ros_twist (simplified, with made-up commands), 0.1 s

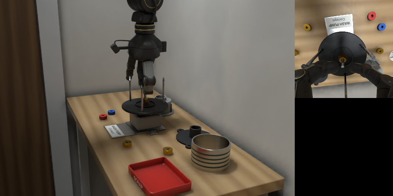R 628 -58 120, 1 2 -100, 42 91 2, 21, tips 0 -23 158, 30 125 157, 0 21 160, -30 125 157. Camera 51 -839 409, 57 76 -31, 80 -60 0

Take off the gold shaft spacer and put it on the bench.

twist: {linear: {x: 0.000, y: 0.005, z: -0.065}, angular: {x: 0.00, y: 0.02, z: 0.02}}
gripper: {position: 0.021}
thumb: {thumb_x: 0.000, thumb_y: 0.000, thumb_z: 0.000}
index: {index_x: 0.000, index_y: 0.000, index_z: 0.000}
middle: {middle_x: 0.000, middle_y: 0.000, middle_z: 0.000}
ring: {ring_x: 0.000, ring_y: 0.000, ring_z: 0.000}
